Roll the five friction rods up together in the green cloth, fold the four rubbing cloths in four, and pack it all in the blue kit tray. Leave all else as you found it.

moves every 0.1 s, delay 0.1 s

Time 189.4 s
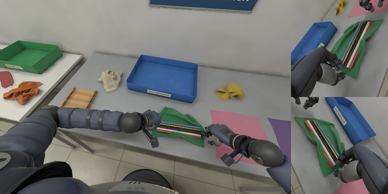C552 R577640296497600505461495592014t515533625i521561625m504561625r487562621l472563609e628589203 L509640311505600503423506436012t515467624i521439625m504439625r488439621l472437609e407597301 E510552

R519495508502486501500t500497500i500503500m500503500r500503500l500503500 L482495514501516498500t500503500i500497500
R516497507502490501500 L485498512501512499500t500503500i500497500m500497500r500497500l500497500
R511498505501494500500l500501500 L489499508501508499500
R505499503500497500500 L495500504
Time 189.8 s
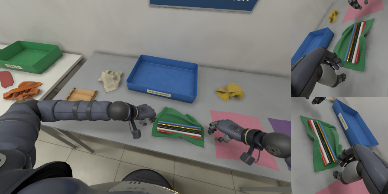C552 R583638299496600507447492584019t514530625i521564625m504564625r487565621l472566609e634575207 L503639316508600504413509452019t515470624i521436626m504436626r488435621l472434609e398588300 E510552

R502500501 L498500501500501500500
hold
hold
hold
Lt515494500i501487501m500495502r500499500
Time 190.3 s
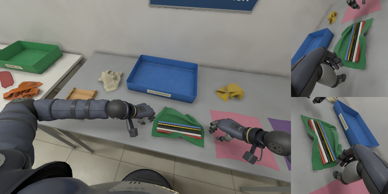C552 R584639299496600506446492584019t514530624i521564625m504564625r487565621l473567609e635575207 L503639317508600504412509453020t515471624i521435626m504436626r488435621l472433609e397588300 E510552

Lt539477492i502462498m500472505r499487503l499495500
Lt548459476i504443487m500441497r497457500l495481499
Lt533447462i504440472m501431483r496442490l491463491
Lt502447457i503465479m501446474r496440474l489458482
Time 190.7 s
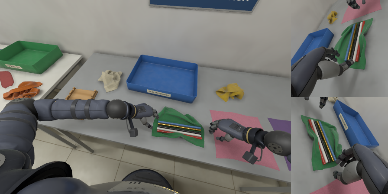C552 R584639299496600506446492584019t514530624i521564625m504564625r487565621l473567609e635575207 L503639317508600504412509453039t568431602i525376614m504377624r485393622l467412608e397588300 E510552

Lt490466473i501484487r498464477l494469481
Lt492487489i501494494m500494495r500490492l499487490
Lt499501501i497506506m500509508l500494495
Lt498514510i491537524m499543520r501521514l501506505
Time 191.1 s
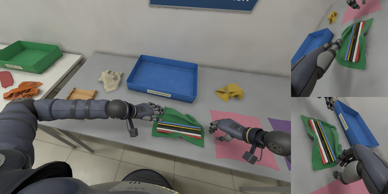C552 R584639299496600506446492584019t514530624i521564625m504564625r487565621l473567609e635575207 L503639317508600504412509453027t560399576i526361602m504355610r483361604l461382590e397588300 E510552

Lt488528513i491571527m500586502r504570512l505538515
Lt476539507i496580513m502588463r506592477l513572497
Lt469541495i499550501m503553449r505568450l515567466
Li500521497r502526457l504537458
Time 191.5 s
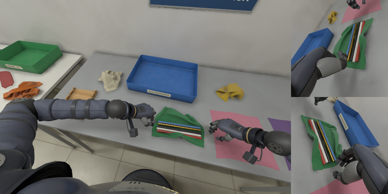C552 R584639299496600506446492584019t514530624i521564625m504564625r487565621l473567609e635575207 L503639317508600504412509453000t536439586i517444627m506454586r489457587l472454587e397588300 E510552

Li500506498r501504483l505508475
Lt493503496i501504499m500501497r501501493l503499491
Rt501500500i500501500 Lt497503499i500502500r501500496
Rt515506500i501513501m500505502r500501500 Lt497503499i500502499
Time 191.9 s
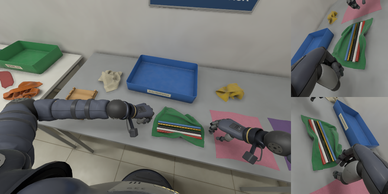C552 R584639299496600506446492584019t515530624i521565625m504564625r487565621l473567609e635575207 L503639317508600504412509453000t523454580i517450625m506457575r490460567l477461560e397588300 E510552

Rt539523491i502536498m500528505r499513503l498505500 Lt499502500
Rt548541476i504559486m500559498r497543500l495516500 Lt499501500
Rt533553462i504558475m500569483r496558490l490539490
Rt502553457i503537477m501555474r496560474l489543483 Li500498501
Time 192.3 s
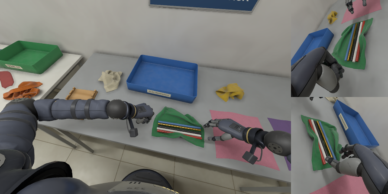C552 R584639299496600506446492584039t568569602i525624614m504623625r484607622l467587608e635575207 L503639317508600504412509453000t521456580i518454624m506457574r490460567l478461560e397588300 E510552

Rt490534472i502517485r498536477l493532481 Li500498501
Rt492513490i500505496m500506494r500511492l499513490
Rt498498502i497490510m500493506l501504496
Rt498485510i491461526m499454520r501475516l501494503
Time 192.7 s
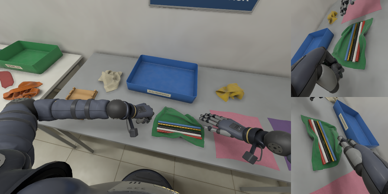C552 R584639299496600506446492584026t560601577i525638603m504646609r483639603l461617592e635575207 L503639317508600504412509453000t521456580i518452625m506457574r490460567l478461560e397588300 E510552

Rt489472513i492429526m500412502r504427511l505461512
Rt476461507i496424512m502411463r507408474l513429493
Rt469459496i499452500m503448453r506434449l514436466
Rt476470494i499481497m502485470r503477456l504465461
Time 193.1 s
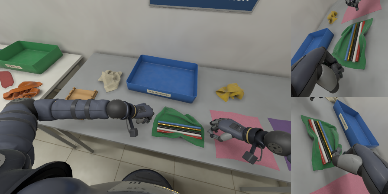C552 R584639299496600506446492584000t536561587i517556627m506546587r489543586l472546586e635575207 L503639317508600504412509453000t521456580i518452625m506457574r490460567l478461560e397588300 E510552

Rt485483496i499494499l504492477
Rt496496498m500499494r500500494l504500493
R499501499t497498497i501495499m500500495l502501495 L501500500
R497504498501499500500i501496499 L504504499
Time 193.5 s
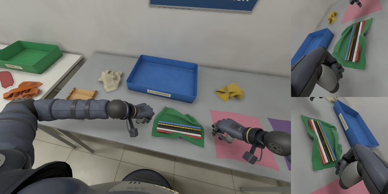C552 R584639299496600506446492584000t523545582i517550625m506543575r490540566l478539562e635575207 L503639317508600504412509453000t521456580i518452625m506457574r490460567l478461560e397588300 E510552

R494508496501498500500i500497499 L508509498
R492513495500498500500i500499500 L511514496500499500500
R490517495500498500500 L513517496
R491520495500497500500 L512519496500499500500
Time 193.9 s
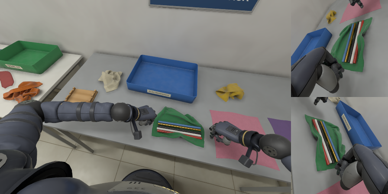C552 R580644297495600507444492582000t521544580i517548624m506543574r490540566l478539560e633580206 L507644315508600504413508452000t521456580i518452625m506457574r490460567l478461560e402593300 E510552

R493521496501497500500 L510520497500498500500
R494522498501498500500 L508521497
R495521499 L506521498
R497516500 L503517498
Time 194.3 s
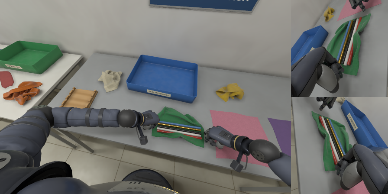C552 R577653296495600508441491581000t521544580i517547624m506543574r490540566l478539560e629587206 L511653314507600504413508451000t521456580i518452625m506457574r490460567l478461560e406599298 E510552

R498511500 L501511499
hold
R500501500 L500501500
hold
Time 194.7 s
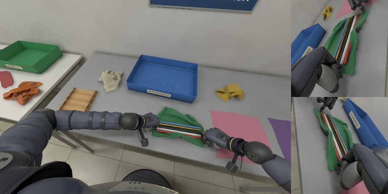C552 R577656296495600508441491581000t521544580i517547624m506543574r490540566l478539560e628589205 L511656314508600504413508451000t521456580i518452625m506457574r490460567l478461560e406601297 E510552

hold
L500500500
L500501500
R500500499
L499501500
R500500500 L499501500
hold
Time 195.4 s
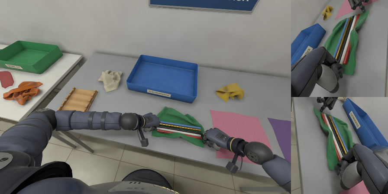C552 R577656296495600508441491581000t521544580i517547624m506543574r490540566l478539560e628589205 L511657314508600504413508451000t521456580i518452625m506457574r490460567l478461560e406601297 E510552

R500500499 L499501498
R500500497 L499502496
R500500496 L498502495
R500500495 L498501495
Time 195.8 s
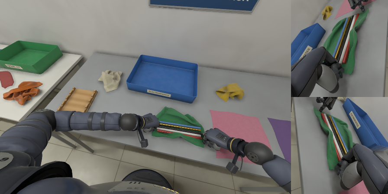C552 R577656295495600508441491581000t521544580i517547624m506543574r490540566l478539560e629588205 L511658313508600504413508451000t521456580i518452625m506457574r490460567l478461560e406601296 E510552

R500500495 L498501495
R500500496 L498501494
R500500495 L498501494
R500500495 L498501495i499500500
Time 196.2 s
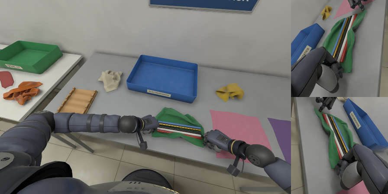C552 R577657293495600508441491581000t521544580i517547624m506543574r490540566l478539560e629587203 L510658311508600504413509451000t521456580i518452625m506457574r490460567l478461560e405602295 E510552

R500500496 L498501495
R500501496 L498501494
R500501495 L499501494
R500501495 L499501495
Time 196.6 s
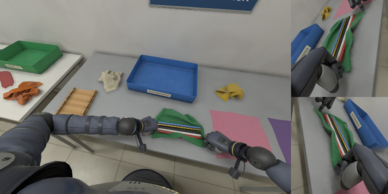C552 R577657291495600508442491581000t521544580i517547624m506543574r490540566l478539560e629585202 L509658308508600504414509451000t521456580i517451625m506457574r490460567l478461560e404602294 E510552

R500501495 L498501495i500501499
R500500496 L498501495i500502499
R499500495 L498501494
R499500495 L498501494i500503499
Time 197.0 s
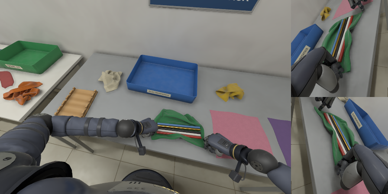C552 R577657289495600508441491581000t521544580i517547624m506543574r490540566l478539560e630583201 L509658306508600504414509451000t521456580i517452624m506457574r490460567l478461560e403603293 E510552

R500500495 L498501494
R500500496 L498501495
R500500496 L498501495
R500500495 L498501495
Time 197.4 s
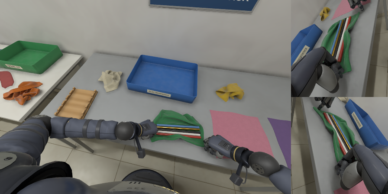C552 R577657287495600508442491581000t521544580i517547624m506543574r490540566l478539560e630582200 L508658304508600504413509451000t521456580i517454624m506457574r490460567l478461560e403603292 E510552

R500500495 L499501494
R500501495 L499501494
R500501496 L499501494
R500500496 L498501494i499500500
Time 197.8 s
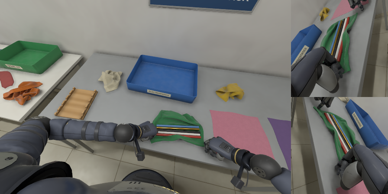C552 R577657285495600508442491581000t521544580i517547624m506543574r490540566l478539560e630580199 L508658302508600504414509451000t521456580i517454624m506457574r490460567l478461560e402604290 E510552

R500500496 L498501494i499500500
R500500495 L498501495i500499500
R500501495 L498501495
R500501495 L498500494i500501499
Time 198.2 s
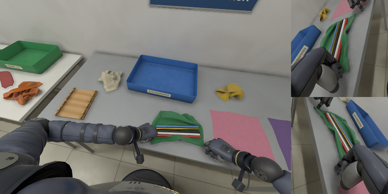C552 R577657283495600508441491581000t521544580i517547624m506543574r490540566l478539560e631579198 L507658300508600504414509451000t521456580i517453624m506457574r490460567l478461560e401605289 E510552

R500500496 L498500494i501504499
R500500496 L498501495i501505498
R500500496 L499500497i500502500
Li499498501
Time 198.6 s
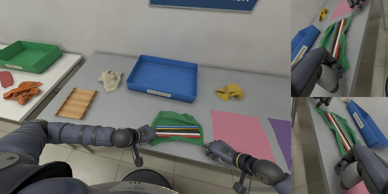C552 R577658281495600508442491581000t521544580i517547624m506543574r490540566l478539560e631577197 L506658297507600504413508451000t521456580i518457623m506457574r490460567l478461560e401605288 E510552

hold
L500500500i499497501
hold
R500495500 L500495500i500498501
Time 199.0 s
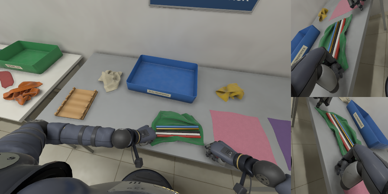C552 R577658281495600508441491581000t521544580i517547624m506543574r490540566l478539560e631577197 L506658297508600504413508451000t521456580i517453624m506457574r490460567l478461560e401605288 E510552

R500486500 L500486500
R500478503500498500500 L500477503501502500500
R502472508499495500500 L499472509501504500500
R503474514499494500500e515469527 L499474515500505500500i500501500
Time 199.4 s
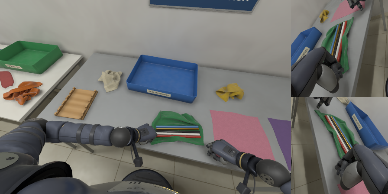C552 R578651282495600508440491579000t521544580i517547624m506543574r490540566l478539560e635568201 L506651298508600505413509452000t521456580i517451625m506457574r490460567l478461560e400602291 E510552

R503483520500494500500e511481525 L500482520499506500500
R504488522500495500500e506494521 L500488523500505500500
R507490524500496500500e500512512 L500490525500505500500
R507491527500496500500 L500490528500505500500
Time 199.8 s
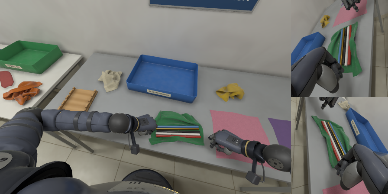C552 R579643290495600506433492574000t521544580i517547624m506543574r490540566l478539560e637565209 L506643306508600504409509459000t521456580i518453624m506457574r490460567l478461560e399593297 E510552

R506491530500495501500 L501490531500505500500
R506491534500494500500 L502490533500506500500
R506490536500493500500 L503491533500506499500
R505490536500493500500 L505491532500507499500e508481516
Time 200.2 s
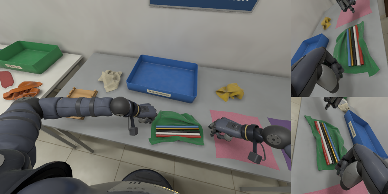C552 R582639304494600506428492568000t521544580i517547624m506543574r490540566l478539560e634583216 L507639320508600503406509467000t521456580i518453624m506457574r490460567l478461560e400586304 E510552

R504490536500493500500 L508491530500507500500
R503491536500493500500 L511490528500507500500
R501492537501493500500 L513492526500507500500
R500493537501493500500 L514493525500507500500
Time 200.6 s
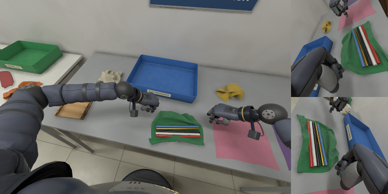C552 R583635319493600504420492560000t521544580i517547624m506543574r490540566l478539560e628594232 L510635333509600502403509477000t521456580i518453624m506457574r490460567l478461560e406580311 E510552

R499494533500494500500 L513495522500507500500
R498496524500495500500 L510496515500505500500
R499498514 L507498509
R500499505 L503499503501501500500
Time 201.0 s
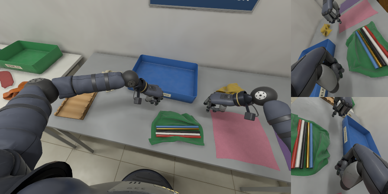C552 R583633332492600504415491553000t521544580i517547624m506543574r490540566l478539560e624597244 L515633341509600501401509486000t521456580i518453624m506457574r490460567l478461560e413578314 E510552

R500499501
hold
hold
R500500500
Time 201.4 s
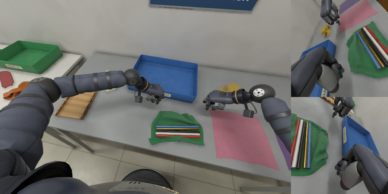C552 R583633333492600504416491553000t521544580i517547624m506543574r490540566l478539560e624597244 L516633342509600502401509486000t521456580i518453624m506457574r490460567l478461560e413578315 E510552

hold
Lt500499505i499493502m500500502
Lt499505524i499481504m499497518r499501509l500501503
Lt496526541i499458503m498483538r498493534l501503520
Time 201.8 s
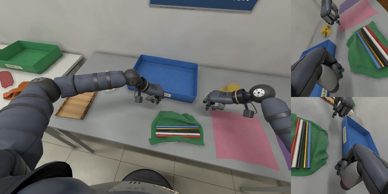C552 R583633333492600504416491553000t521544580i517547624m506543574r490540566l478539560e624597244 L516633342509600502401509486000t521456589i517447626m506457580r490461569l478462561e413578315 E510552

Lt495550535i502451499m498452545r498467551l498481543
Lt496549517i502464498m499442530r497441542l492447541
Lt498529502i502481497m500458510r498447519l494436518
Lt499512498i503489497m500480500r500466502l497457498
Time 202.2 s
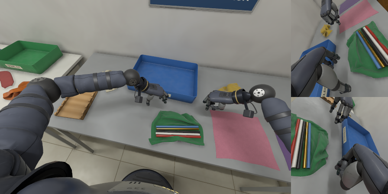C552 R583633333492600504416491553000t521544580i517547624m506543574r490540566l478539560e624597244 L516633342509600502401509486093t515508624i519401626m504400626r487408624l472415609e413578315 E510552

Lm500494499r501485498l500482494
Ll501494497
hold
Rt500500505i499507502m500500502 Ll500499499
Rt499495524i498519504m499503518r500499509l500499503
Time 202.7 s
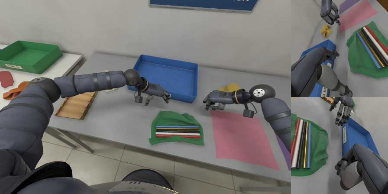C552 R583633333492600504416491553000t521544580i517547624m506543574r490540566l478539560e624597244 L516633342509600502401509486096t515512623i521394624m504394625r488393622l473397603e413578315 E510552

Rt496474541i498541503m498523541r499507535l501497520
Rt495450536i502549499m498544544r498533552l498518543
Rt496451517i505539496m499552529r498559542l494554541
Rt499471501i503520496m500536509r499553518l493565518
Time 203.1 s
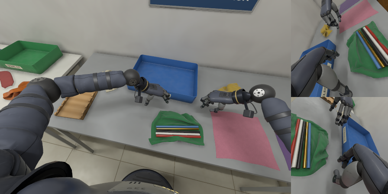C552 R583633333492600504416491553060t516508626i517591628m504575621r489559614l476546597e624597244 L516633342509600502401509486096t515512623i521394624m504394625r488393622l473399604e413578315 E510552

Rt500488497i503510497m500521501r500532502l497544498
Rm500510500r500515498l500518494
Rl501505497
Rm500502500
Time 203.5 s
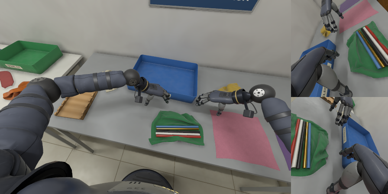C552 R583633333492600504416491553096t515488623i521601626m504605626r488605622l472603603e624597244 L516633342509600502401509486096t515512623i521394624m504394625r488393622l473399604e413578315 E510552

hold
hold
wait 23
R505499496500501499500t500501501i500503499m500499500r500499500l500499501 L503500497500495500500t500497501i500501500m500501500r500502500l499499499
R510497491500503499500t500504502i500501500m500496500r500496500l500497502 L507501494499490500500t500492502i500504501m500502500r500506500l500501501
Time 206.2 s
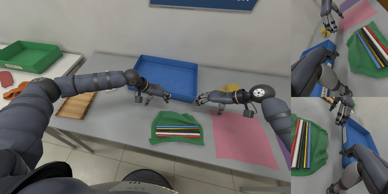C552 R584633332493600504416492553096t515488623i521602625m504606626r488606621l472604602e624597243 L516633342509600502402509483096t515512623i521395624m504394625r488394622l473399604e413578314 E510552

R514495487500505500500l500498501 L510501491499486501500t500496501i500506501m500505500r500505500l500501501
R516495485500506500500t500505501i500498500r500496500 L512501490499483501500t500494500i500507500m500509500r500505500l500503502
R518495484500507500500m500499500l500499501 L512501490500482501500t500496500i500506500m500505500r500505500
R518495484500507500500t500510502i500494501m500496500r500496500l499498501 L512501490500482501500t500496500i500505500m500505500r500505500l500504502
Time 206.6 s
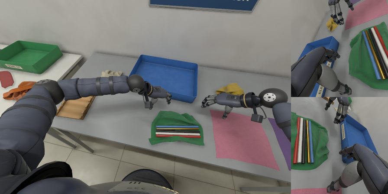C552 R590631326493600505421492561093t515494624i521600626m504602626r488601621l473600605e629592235 L521633338507600503408507461085t515503624i521404625m504402625r488401622l473403606e416582315 E510552

R518495484500507500500t500502500i500497500m500496500 L513501490500481501500t500495500i500506500m500505500r500505500l500502501e516512501
R518495484500507500500t500503500i500499500m500500499r500496500l500497501 L512501490499481501500t500492500i500506500m500509500r500508500l500505502
R518496484500507500500t500509501i500496501m500499500r500497500 L512501491499481501500t500496500i500505500m500505500r500505500
R517496485500507500500t499501500i500499500r500497500l500498501 L512501491500482500500t500496500i500506500m500505500r500505500l500504501
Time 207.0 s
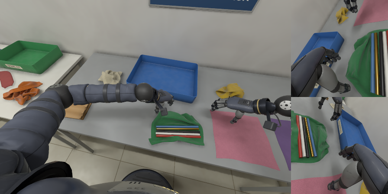C552 R598629319494600506428492569083t516500625i521597626m504600625r488597621l472596606e633585224 L526634334505600503423506437071t515497625i521411625m504410625r488410622l472408608e424588315 E510552

R513496489500505500500t500504500i500497500m500497500 L509501492500486500500t500496500i500505500m500505500r499505500l500505501
R508497493500503500500t500497499i500501499m500497500 L506500495500491500500m500505500
R504499496t500501500i500501500m500498500 L503500498500496500500t500496500r500503500
Rt500512500i500494500m500495500 Lt500497500i500503500m500501500
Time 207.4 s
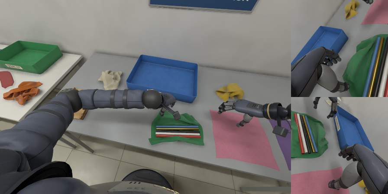C552 R602628316494600506432491573079t515501625i521595626m504596625r488595621l472595607e635579219 L529634332504600504433506426062t515493625i521415625m504415625r487414622l472413609e429592314 E510552

Rt500502500i500499500m500499500 Li500501500m500501500
Rt500509500i500495500m500496500 Lt500495500i500503500m500502500
Rt500491499i500503499m500501500 Lt500498500i500501500r500502500l500502500
L502500499500496501500t500496500i500503500
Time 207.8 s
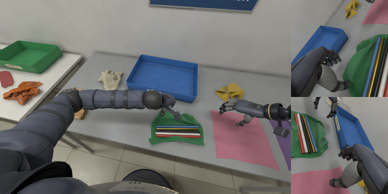C552 R603628316494600506432492573069t515508625i521591626m504593625r488595621l472595607e635579219 L529634331504600504433506426056t515488625i521418625m504416625r488415622l472414609e429592314 E510552

Rm500501500 L504500497500492501500m500503500r500503500l500503500
Ri500501500 L507500495499488500500m500501500r500504500l500504500
L509501494499485500500t500492499i500504500m500503500r500506500l500506500
L511503494500484501500t500496500m500505500
